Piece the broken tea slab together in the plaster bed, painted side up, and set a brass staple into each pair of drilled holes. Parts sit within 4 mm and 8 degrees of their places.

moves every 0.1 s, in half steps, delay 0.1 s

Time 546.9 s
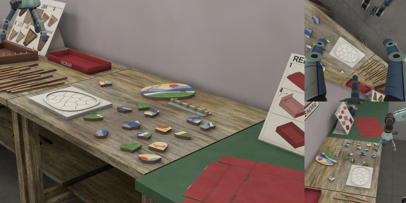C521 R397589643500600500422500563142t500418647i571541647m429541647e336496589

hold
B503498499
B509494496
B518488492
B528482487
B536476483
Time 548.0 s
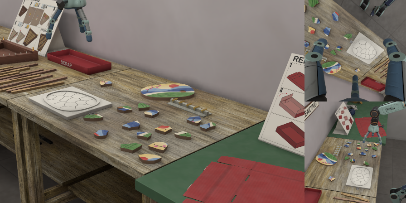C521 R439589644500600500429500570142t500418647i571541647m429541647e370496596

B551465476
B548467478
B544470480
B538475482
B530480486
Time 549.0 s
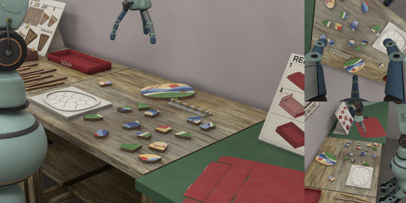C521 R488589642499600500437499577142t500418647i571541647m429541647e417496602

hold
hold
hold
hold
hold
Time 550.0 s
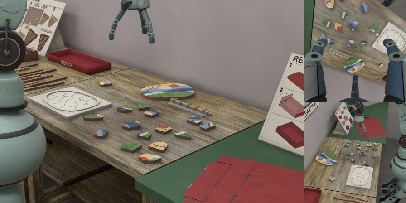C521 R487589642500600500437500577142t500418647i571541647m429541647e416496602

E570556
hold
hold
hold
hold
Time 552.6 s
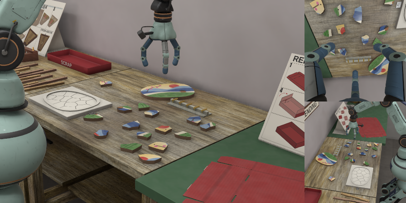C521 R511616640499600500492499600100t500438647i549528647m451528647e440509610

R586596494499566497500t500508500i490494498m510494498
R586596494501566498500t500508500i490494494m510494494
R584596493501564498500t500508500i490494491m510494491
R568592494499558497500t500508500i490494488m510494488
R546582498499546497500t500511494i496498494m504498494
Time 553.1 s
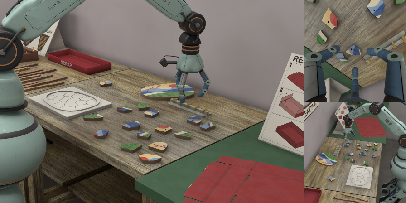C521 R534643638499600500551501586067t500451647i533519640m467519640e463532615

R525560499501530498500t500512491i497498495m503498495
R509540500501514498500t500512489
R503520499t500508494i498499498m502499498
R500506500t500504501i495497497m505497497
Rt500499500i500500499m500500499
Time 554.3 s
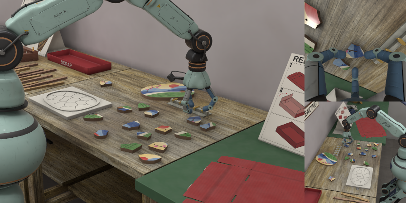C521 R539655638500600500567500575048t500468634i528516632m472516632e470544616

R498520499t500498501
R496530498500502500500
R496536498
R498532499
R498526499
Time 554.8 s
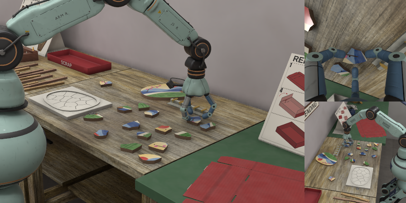C521 R538662638500600500567500574052t500466635i530517635m470517635e472548616

R500514500
hold
hold
Rt500506498i496498498m505498498
hold
Ri496498498m504498498
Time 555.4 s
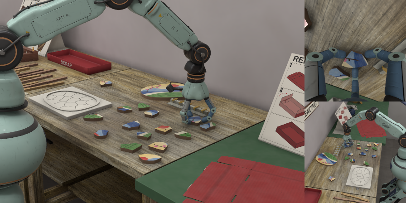C521 R538664638500600500567500574047t500469634i528516634m472516634e472550617

Rt500501499i497499499
Rt500497501i497499498m503498498
Rt500500501i494497497m506496497
Rt500504499i491495495m510494495
Rt500506498i491495495m510494495
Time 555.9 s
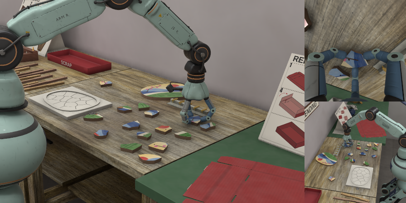C521 R538664638500600500567500574042t500469634i525514632m475514632e472550617

Rm509495495
Ri492496497
R500498500m509496496
R500484500
R497466501500498500500
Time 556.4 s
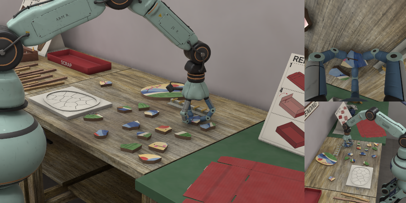C521 R538664638500600500567500574041t500470634i524513632m476513632e472550617

R487444507500488500500
R469434513500478500500
R435452532500462500500
R401480549500448500500
R386496557500442500500
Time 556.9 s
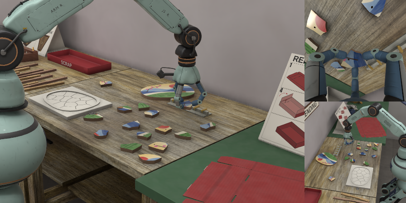C521 R528651643500600500548499587040t500470634i524513632m476513632e465537617

R383498555499442502500
R383498555499442502500
R384500556499442502500
R384500556499442502500
R382500557501442503500
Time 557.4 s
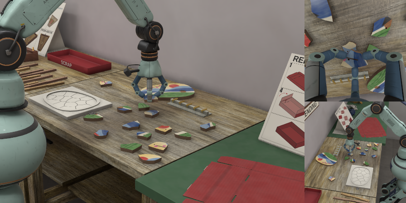C521 R496651658500600500495500600040t500470634i524513632m476513632e450524625

R382500557501442503500
R384500556500442500500
R384498556500442500500
R383498555501442503500
R384500556501442503500
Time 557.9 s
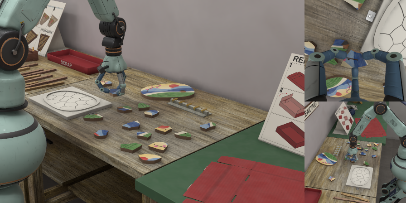C521 R463651674501600500442501582040t500470634i524513632m476513632e435517633

R384500553499442502500
R383500555500442500500
R383500555502442501500
R384500556501442503500
R387502555499444502500
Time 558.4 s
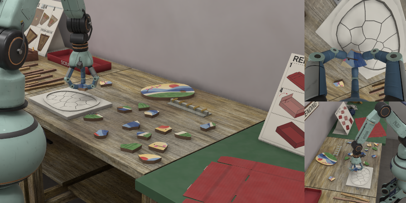C521 R431651689501600500408501539040t500470634i524513632m476513632e419516642

R400512548499452502500
R417520541501464503500
R444524526502480501500
R470522516502492501500
R487514507
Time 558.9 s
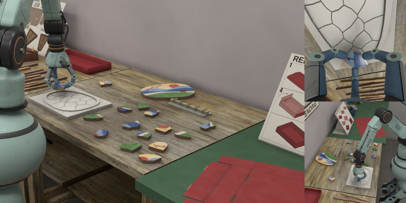C521 R409655700501600500400501505040t500470634i524513632m476513632e408520651

hold
R500500500
Rt500506497i492497497m508495497
hold
hold
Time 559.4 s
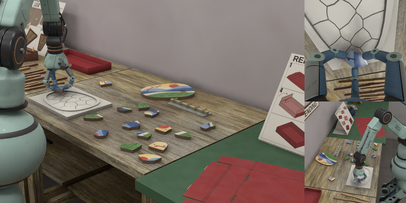C521 R408656700500600500400500505040t500470634i524513632m476513632e407522652

R502502501496500498500
R502504501491500495500
R500506500489502495500
R500510500
R500510500500500500500
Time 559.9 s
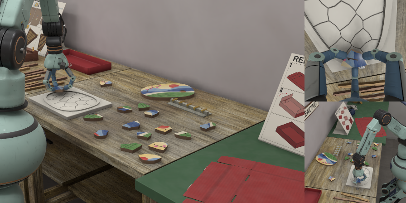C521 R408657700502600495400503505040t500470633i524513632m475513633e406524654

R501510498
R501508498503500504500
R500510500
R500506500501500503500
R500502500
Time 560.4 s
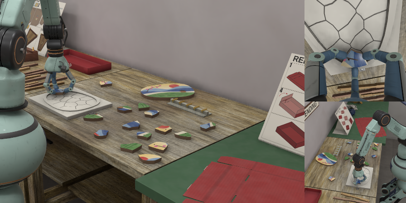C521 R408660700501600496400501505040t500470633i524513632m475513633e407525655

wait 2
Rt500503499i496498498m505498498
Rt500500501i499500500m501500500
Rt500498500i502501500m498501500
Rt500497500i502501500
Rt500498499
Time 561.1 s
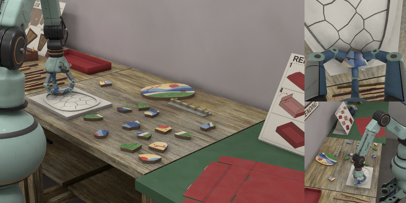C521 R408660700500600496400500505042t500469634i524514633m475514633e407525655

hold
R501492498t500501499i501501500m499501500
R502478496m500501500
R518466487500504500500t500502499
R542462470500514500500
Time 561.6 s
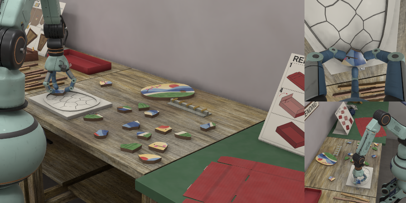C521 R409658700500600496400500505046t500468633i526515633m473515633e407524654

R569470447500526500500
R589486431500536500500
R600498423500544500500
R604500418499548497500
R603500420499546497500
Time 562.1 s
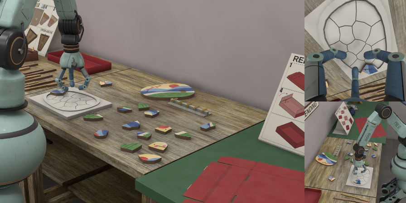C521 R428652685499600497405500532045t500469632i527515633m473515633e417516642

R604500418499546497500
R603500420498546499500
R604500418499548497500
R604500418499548497500
R604500418499546497500
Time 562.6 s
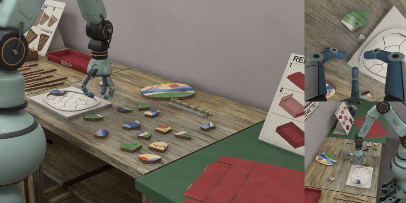C521 R456652662498600497429501570045t500469632i527515633m473515633e431514631

R603502420499546497500
R605500421499546497500
R605500421499546497500
R604502418499548497500
R604500418499546497500
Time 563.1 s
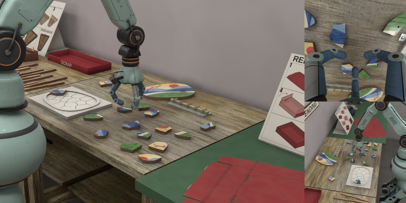C521 R482652642498600498462501593045t500469632i527515633m473515633e445516619

R604500418501546498500
R603500420501546498500
R603502420499546497500
R596510425499544497500
R579524437501536498500
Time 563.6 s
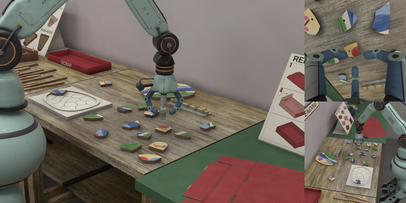C521 R513652617498600500511500599045t500469632i527515633m473515633e459523607

R558532455499524497500
R533532474499512497500
R517524488
hold
hold
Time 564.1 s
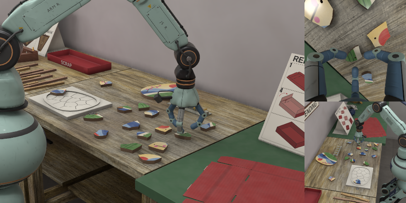C521 R527659606499600500530500595045t500469632i527515633m473515633e468533601

hold
R500500500
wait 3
R498506499i499499499m502499499
R498510499t500502500i495497498m505497498
R498514499t500499500i499499499m502499499
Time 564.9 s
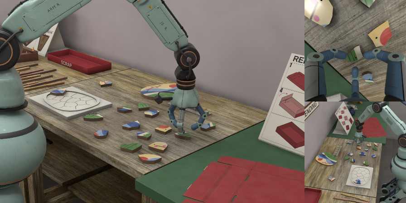C521 R527660606500600500530500595045t500469632i526515632m474515633e468534601

R500516500t500502499i496498498m504498498
R500516500t500502500i501501501m499501501
R500512500
hold
R500502500
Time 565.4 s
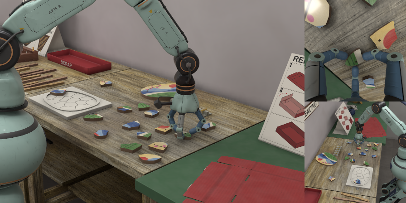C521 R527664606500600500530500595040t500472632i524514632m476514632e470536602

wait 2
Rt500505500i496498500m504497500
hold
Ri496498500
Rt500503500i496498500m504498500
Rt500499499i499499499m502499499
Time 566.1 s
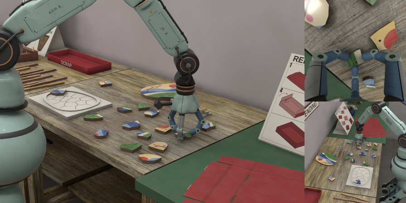C521 R527664606500600500530500595033t500476632i521513632m479512633e470536602

Rt500501498i496497497m505498497
hold
Rt500503499i496498498m505497498
R500498500i496498499
R500484500t500504499i495497498
R496466503i494497498m506496497
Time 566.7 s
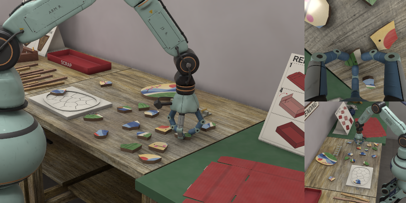C521 R527663606500600500530500595031t500476632i520512632m480511633e470536602

R484444510500506500500t500505498i494496497m506495496
R466434523500512500500i493496496m507495495
R434454547500518500500t500506497i492495496m508494495
R403482568500524500500i492495495
R392496576500528500500
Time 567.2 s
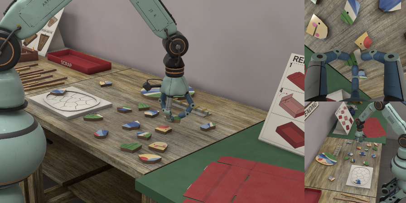C521 R516651614500600500540500592031t500476632i520512632m480511633e460524604

R390500577501530503500
R391500575501528503500
R391500575502528501500
R390500577502528501500
R390500577501528503500
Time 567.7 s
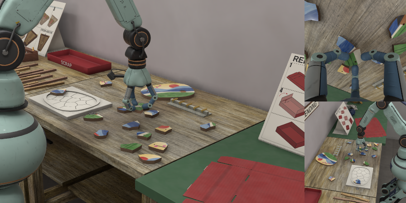C521 R488651632501600500561500579031t500476632i520512632m480511633e446515614

R390500577501528503500
R391500575501530503500
R392500576502530501500
R389500578500528500500
R390500577501528503500
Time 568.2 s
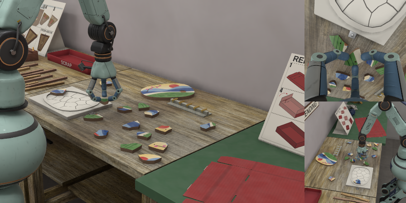C521 R455651655501600500582500557031t500476632i520512632m480511633e432510625

R389500578501528503500
R390500577502528501500
R387500577502528501500
R389502578501528503500i492494495m508493494
R390504577501528503500
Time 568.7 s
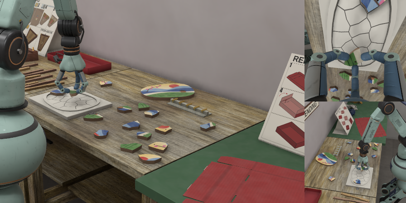C521 R425651676501600499594500533031t500476632i520512632m480511633e417511636

R402510569502526501500
R420520556502520501500
R444524541501512503500
R468524524
R486514511
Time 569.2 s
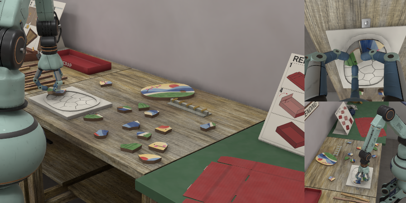C521 R404655691500600499599500516031t500475633i520511632m480511632e406516647

R496504503
Rt500507496i493494495m507493495
hold
hold
R500502500501498503500
R502502501504498506500
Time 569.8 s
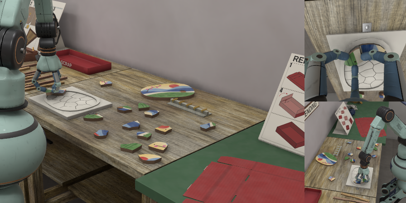C521 R403656692500600500599500516031t500475633i520511632m480510632e405518649

R503504499504498506500
R503508499
R502510501
R502508501
R500506500502500496500
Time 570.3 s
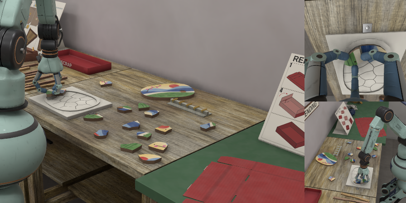C521 R403658692496600502598504517031t500475633i520511632m480510632e406519649

R500504500505500491500
R498504499507500490500
R498504499507500490500
R498502499505500494500
hold
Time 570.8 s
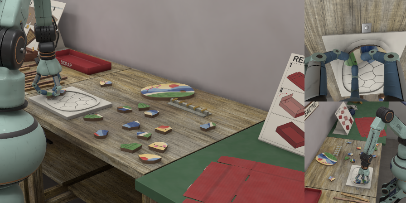C521 R403659692503600506598496517031t500475633i520511632m480510632e404519650

hold
Rt500506497i495496497m505495497
Rt500502499i498499499m502498499
Rt500499500i501501500m499501500
Rt500496500i503502500m497502500
Rt500495500i504502500m496502500
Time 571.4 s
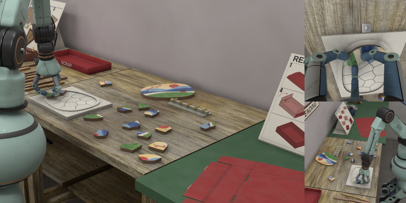C521 R403659692504600507598495517031t500475633i520511632m480511632e404519650

Rt500497500i504502500m496503500
R500502500
hold
R500498500
R502486501
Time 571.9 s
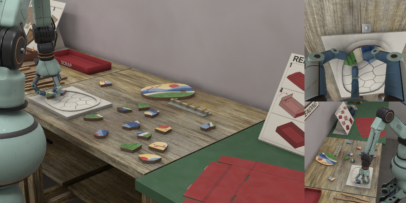C521 R403659692504600507598495517041t500471633i524514632m476514632e404519650

R506474505500496500500
R520468519501480498500
R535470533499462497500
R546482546499444497500
R553494554499430497500
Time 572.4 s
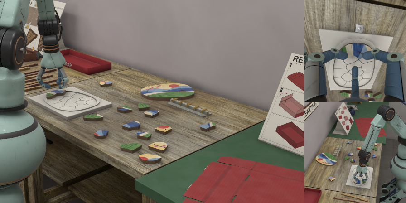C521 R409652697503600508593494537041t500471633i525514632m475514632e406516647

R556500557499422497500
R557500556499422497500
R559500557498420495500
R559500557498422495500
R558500558497422496500
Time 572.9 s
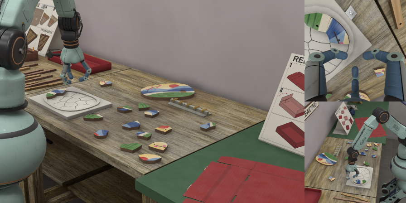C521 R424652713500600507544493589041t500471633i525514632m475514632e413523652

R558500558497422496500
R559500557497422496500
R557502556497422496500
R556504557497422496500
R553508556496424496500
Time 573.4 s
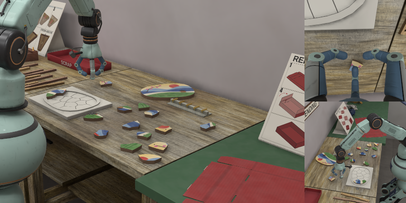C521 R440652728498600504473496596041t500471633i525514632m475514632e421536659

R546518546496432496500
R536528536497446496500
R525530526499464497500
R516526517501480498500
R508514506
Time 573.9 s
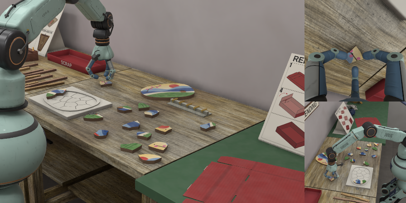C521 R450658738499600500429500571041t500471633i525514632m475514632e425553667

hold
hold
hold
hold
R499506502t500498500i502502500m498502500
R499510502
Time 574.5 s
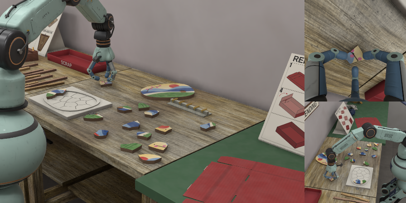C521 R451659739500600500428500570041t500471633i525514632m475514632e425555667

R500514500t500498500
R500514500
R500514500m499500500
R500512500
R500508500
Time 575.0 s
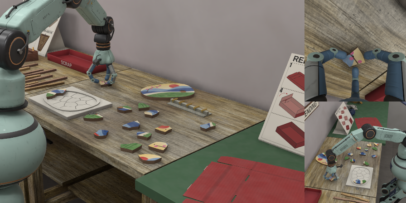C521 R451663739500600500428500570046t500469633i527516632m473516633e426557668

hold
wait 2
Rt500504500i496498500m504498500
hold
Rt500503500i496498500m504498500
Rt500505500i496497500m504498500
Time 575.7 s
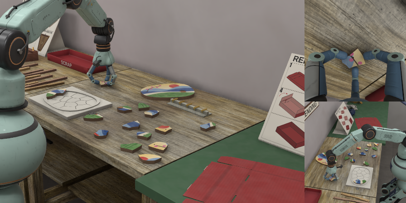C521 R451664739500600500428500570041t500472633i524514632m475514633e426558668

Rt500503499i498498499m503498499
Rt500505498i495497497m506496497
Rt500507496i492495495m509494494
hold
hold
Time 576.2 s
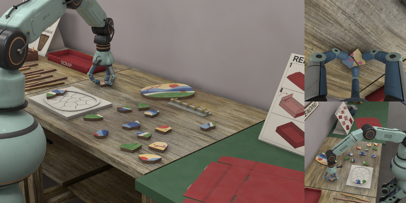C521 R451664739500600500428500570038t500473633i523513632m476514633e426558668

Ri492496496m509493494
R500492500
R500478500
R499460497500514500500
R495446493500536500500
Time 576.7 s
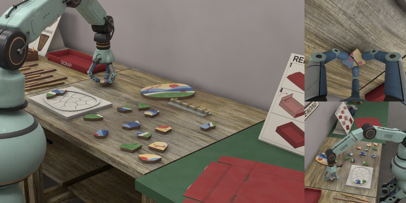C521 R451661739500600500429500571037t500473633i522513632m477515633e426557668

R485450481499558502500
R469464464499574502500
R458482450498580499500
R454492445498582499500
R454498445499582502500i492497496m508492494
